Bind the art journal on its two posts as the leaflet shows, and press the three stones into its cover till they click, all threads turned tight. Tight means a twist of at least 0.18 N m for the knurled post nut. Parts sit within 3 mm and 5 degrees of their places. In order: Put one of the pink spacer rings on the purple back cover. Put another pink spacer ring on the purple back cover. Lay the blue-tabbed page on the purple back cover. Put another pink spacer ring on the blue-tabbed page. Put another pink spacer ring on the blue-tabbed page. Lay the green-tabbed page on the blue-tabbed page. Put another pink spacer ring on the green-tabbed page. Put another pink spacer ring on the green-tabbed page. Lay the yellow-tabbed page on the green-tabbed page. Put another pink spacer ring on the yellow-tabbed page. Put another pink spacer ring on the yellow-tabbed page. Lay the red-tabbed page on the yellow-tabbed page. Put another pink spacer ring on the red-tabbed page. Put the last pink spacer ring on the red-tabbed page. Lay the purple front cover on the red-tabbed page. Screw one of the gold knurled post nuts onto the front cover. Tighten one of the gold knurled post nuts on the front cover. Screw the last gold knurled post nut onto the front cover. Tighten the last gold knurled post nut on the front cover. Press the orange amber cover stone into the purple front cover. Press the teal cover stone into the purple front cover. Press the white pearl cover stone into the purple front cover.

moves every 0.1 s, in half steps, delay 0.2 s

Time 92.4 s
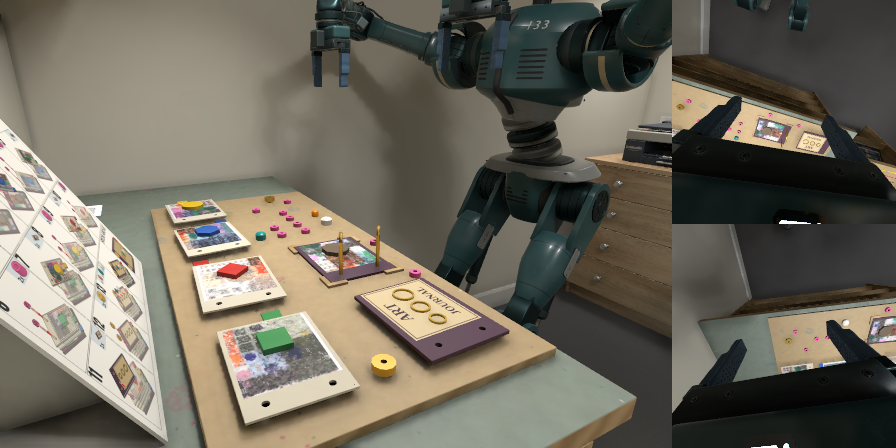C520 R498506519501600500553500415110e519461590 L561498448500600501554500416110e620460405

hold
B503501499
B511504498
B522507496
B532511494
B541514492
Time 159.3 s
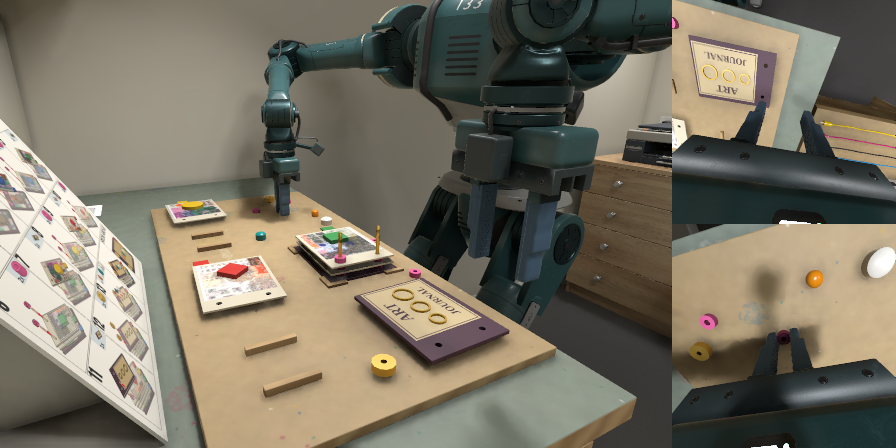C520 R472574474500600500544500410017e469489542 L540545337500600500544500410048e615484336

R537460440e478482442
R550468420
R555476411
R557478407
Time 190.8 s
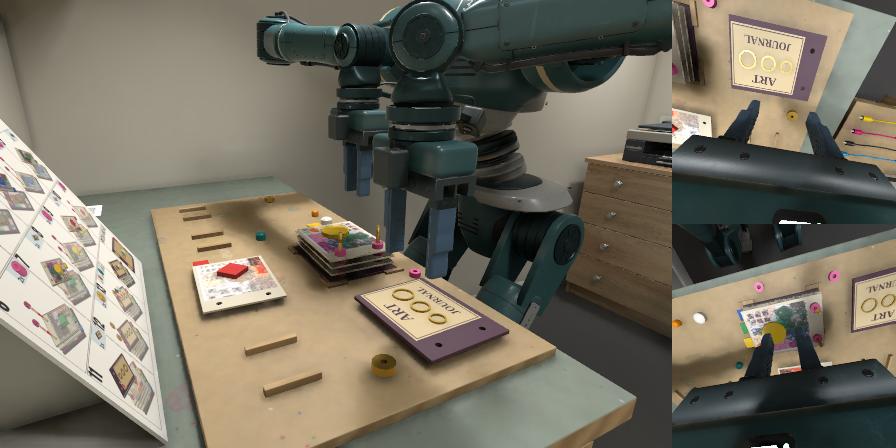C520 R508546415500600500544500410030e471483480 L519550351500600500543500410064e591485333

R447500594 L413520561500502502500
R447498592 L413520561
R445498593 L413522563500502500500
R447500594 L413522561
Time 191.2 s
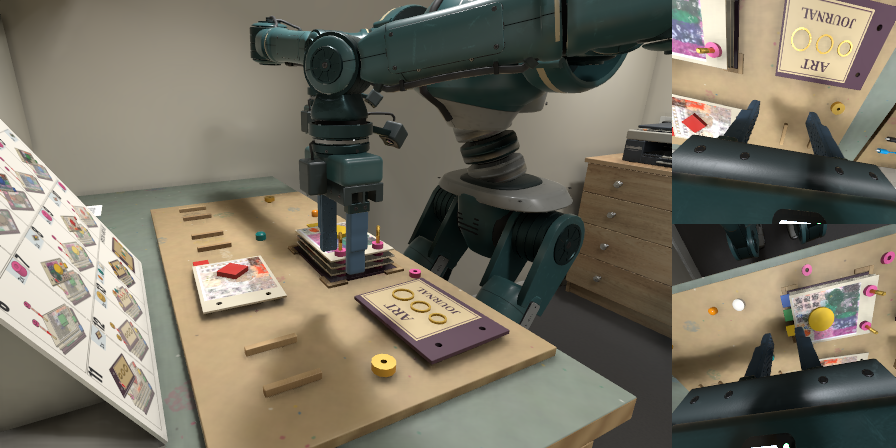C520 R496546436500600500544500410030e464482503 L500555364500600500542500409064e568486336

R447500592e515490609 L413520561500502502500
R447498594 L413520561e419514561
R447496594e531500609 L413520561500502502500
R447498594e538506602 L422516554
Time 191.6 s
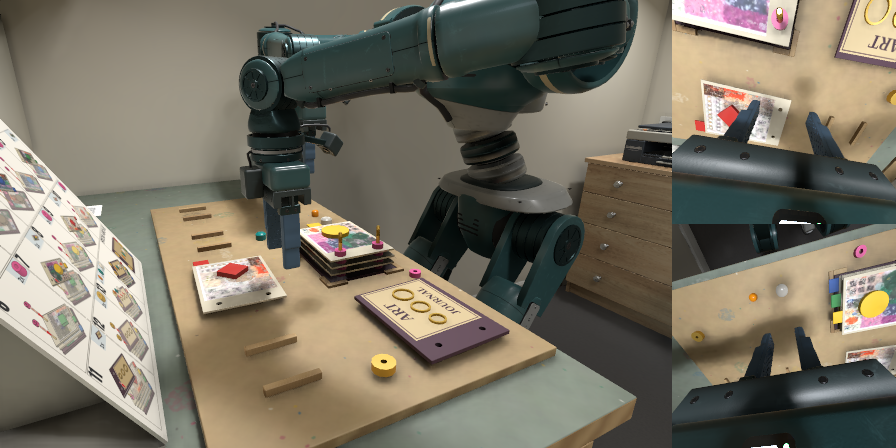C520 R484546456500600500544500410030e465481528 L480560378501600500541499409064e547491347

R447502592 L442516540500502502500
R455496577 L463508521
R465496560 L485502508
R479498537
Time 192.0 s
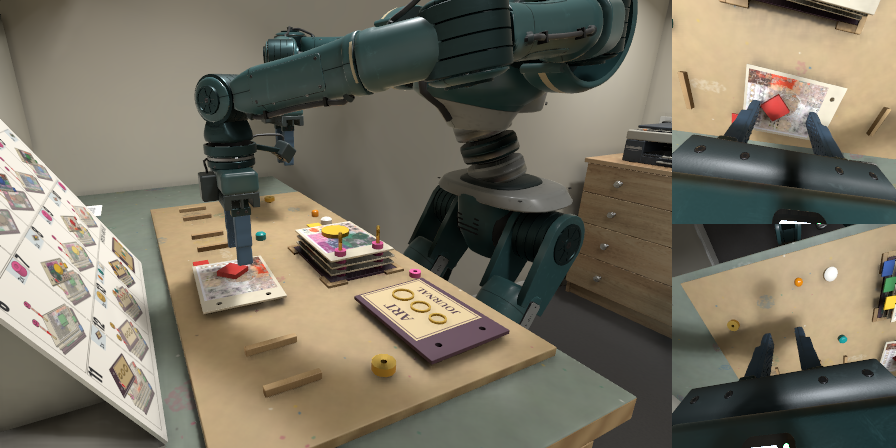C520 R473545476500600499544499410030e473481551 L464564389501600500539500408064e532493362

R490500515
hold
hold
hold
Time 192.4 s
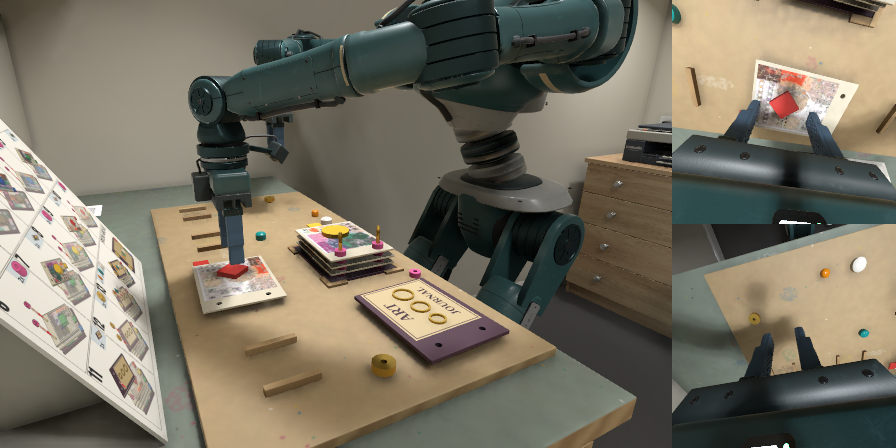C520 R467545485500600500544499410030e478482559 L462564390500600500539500408064e530494363

hold
hold
L501502496
hold
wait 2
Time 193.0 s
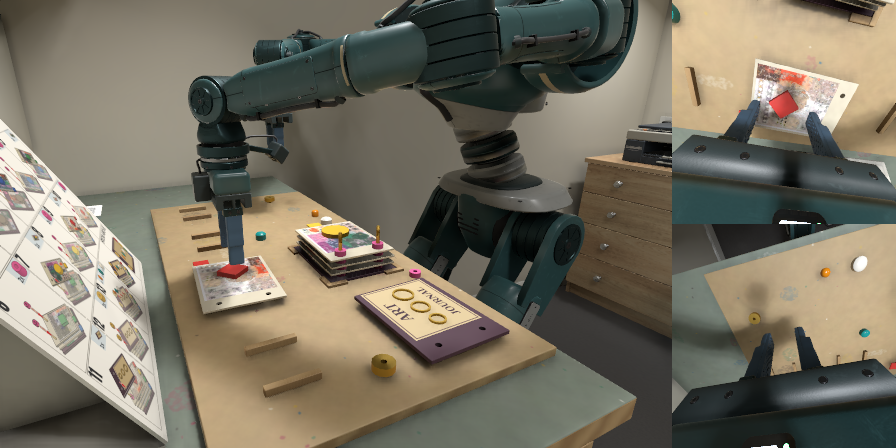C520 R467545485500600500544500410030e478482558 L462564390500600500539500408064e530494363

L498514500
L498530502
L498536502
L498530502
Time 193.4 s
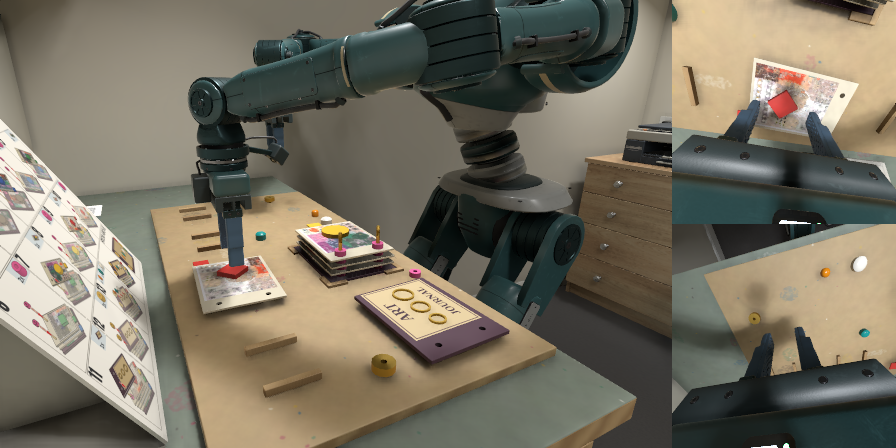C520 R467545485500600500544500410030e478482558 L462565390500600500539500408064e530494363

L500518500
hold
hold
L500500500500500500460
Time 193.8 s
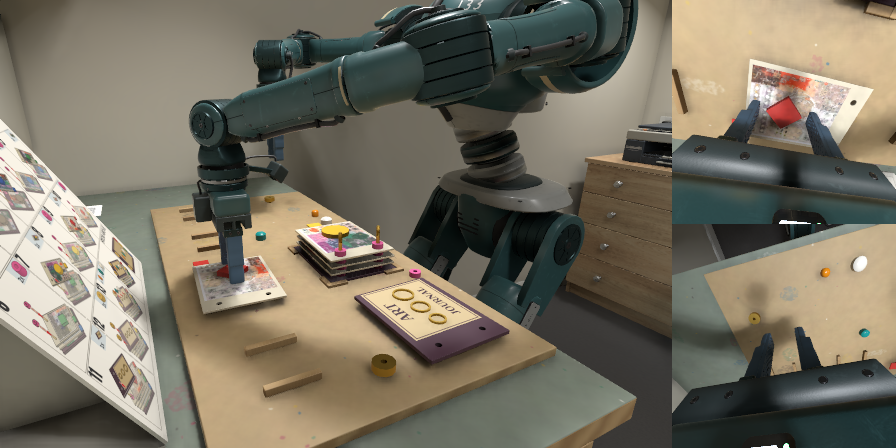C520 R467545485500600500544500410030e478482558 L462572390500600500539500408064e530498365

L498500500500500498460
L500500500500500498460
hold
L500500500
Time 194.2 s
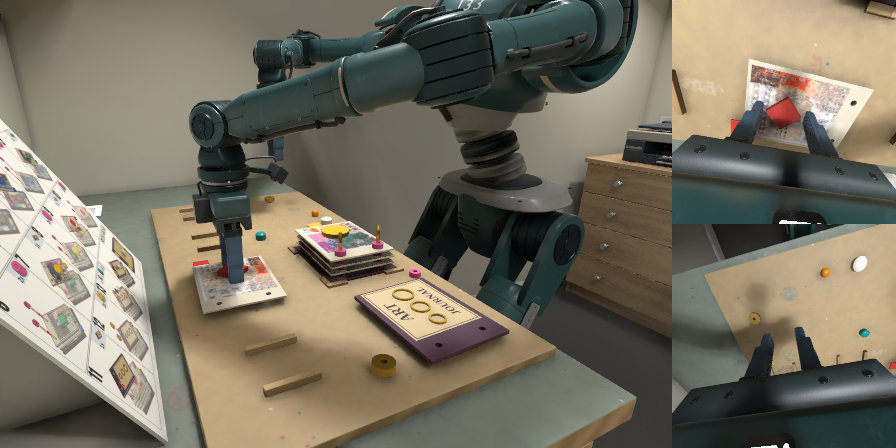C520 R467545485500600500544500410030e478482558 L462572390500600500539500408051e530498365

hold
L500496500
L500480500
L500460500
L507440507
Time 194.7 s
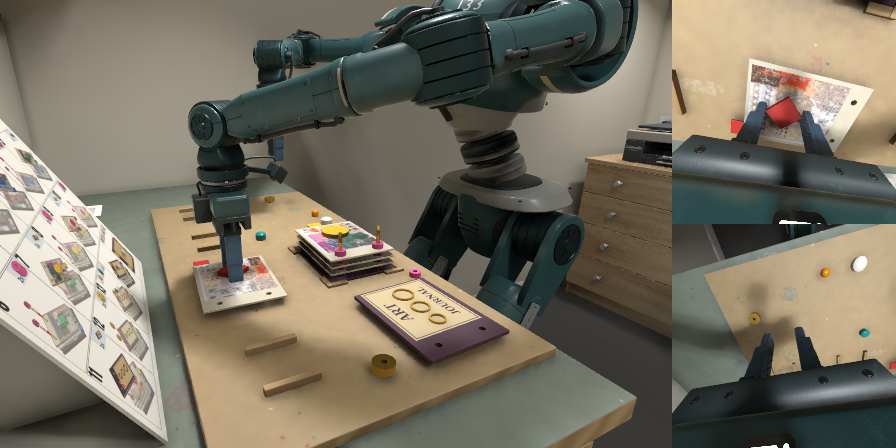C520 R467545485500600500544500410030e478482558 L462572390501600500539500408047e530498365

L518428515
L536434533500498500500
L554448550
L566466562500498500500
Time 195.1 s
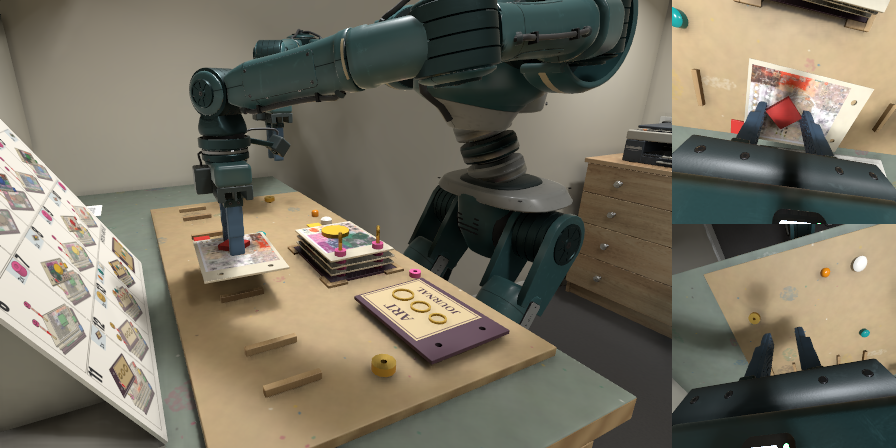C520 R467545485500600500544500410030e478482558 L463560391500600500539500408047e531491362

L573482569500496498500
L575490571
L573492571502498498500
L573496569502496500500
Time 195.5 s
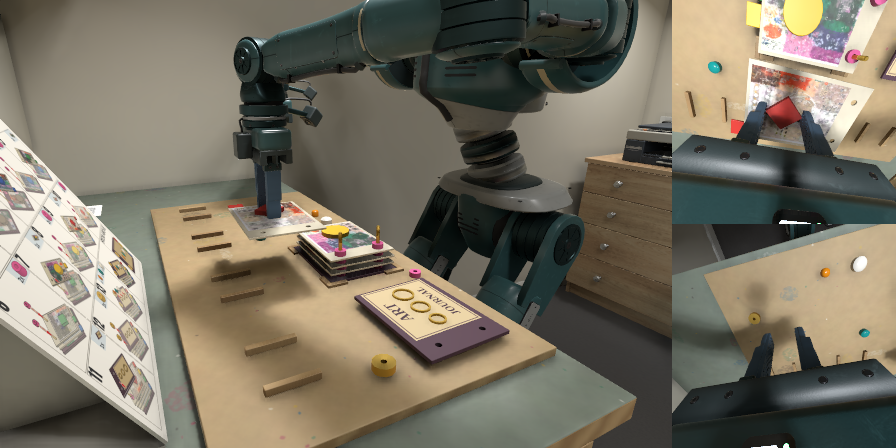C520 R467545485500600500544500410030e478482558 L476551404500600500541500409047e534487358

L570500564
L552512548500498498500
L530520530
L514516514e495502505
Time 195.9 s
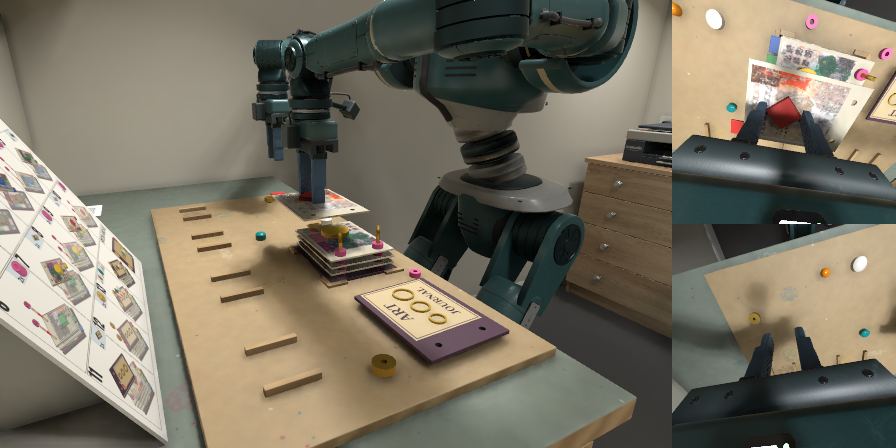C520 R467545485500600500544500410030e478482558 L492550419499600500543500410047e534486358

hold
L500500500
hold
hold
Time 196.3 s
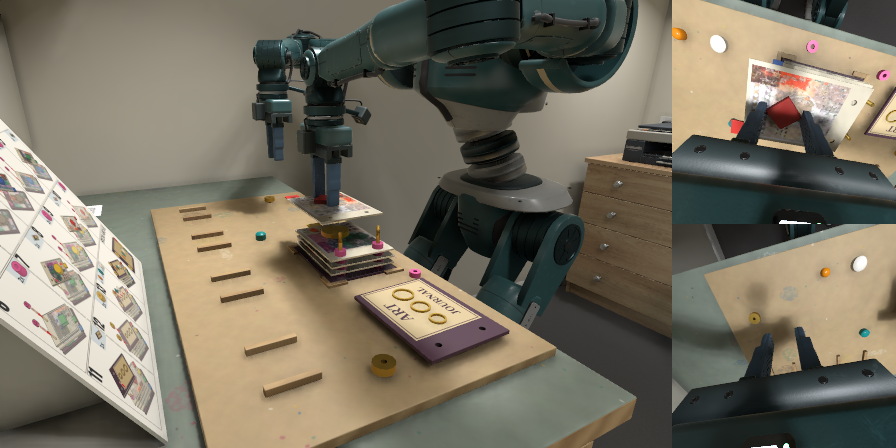C520 R467545485500600500544500410030e478482558 L496553423500600500544500410047e533487359

L508500483
L517502466
L518502460
L517504464500502500500
R500500502 L509506477
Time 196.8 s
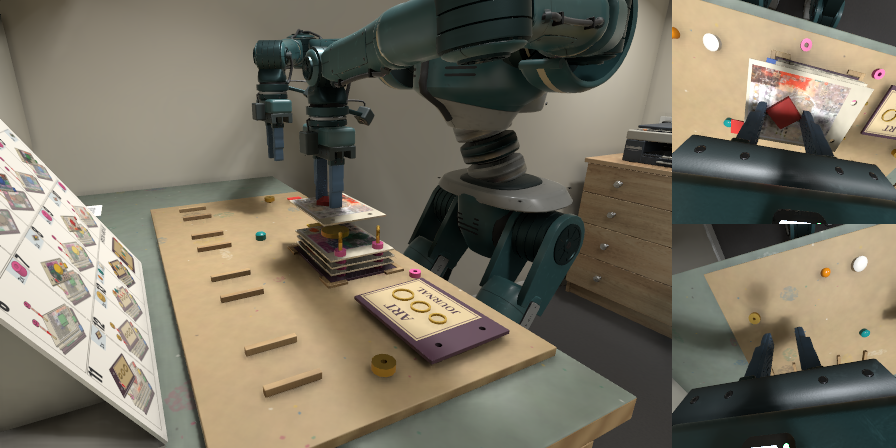C520 R467545485500600500544500410030e478482558 L498553420500600500544500410047e536487356

L503508492
L500506500
L500506502
L500506500
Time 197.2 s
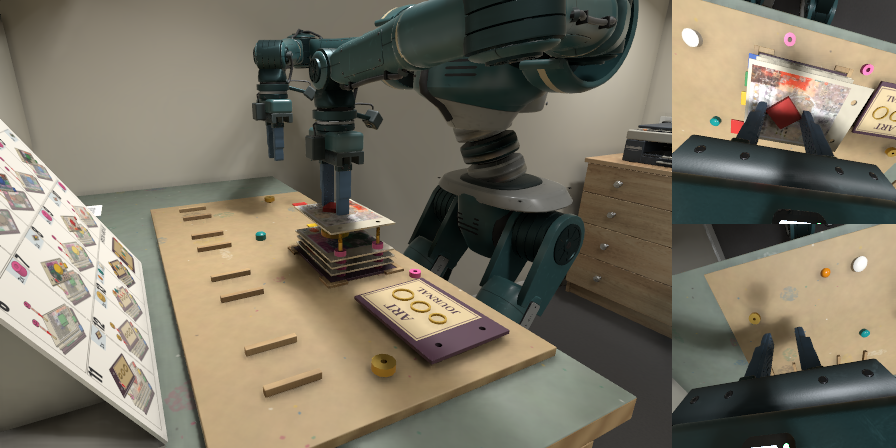C520 R468545485500600500544500410030e478482559 L500554415500600500543500410047e540488352

L500508500
L500514500
L500518500
L500520500
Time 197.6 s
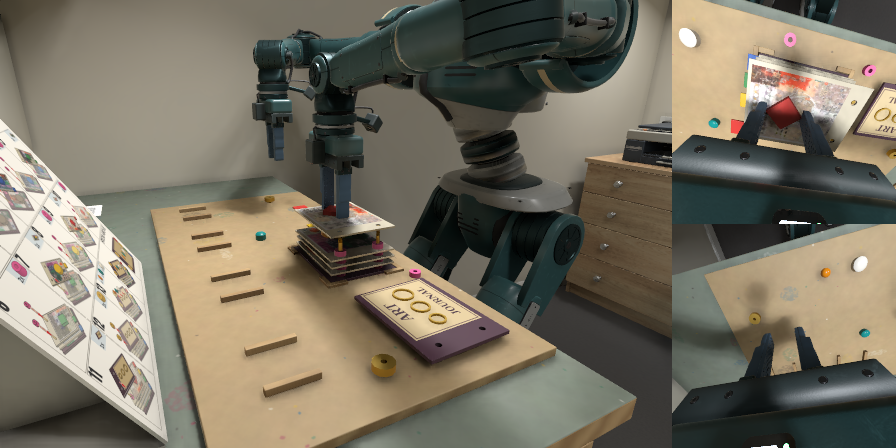C520 R467545485500600500544500410030e478482559 L500556415500600500543500410047e540488352

L500518500
hold
hold
hold
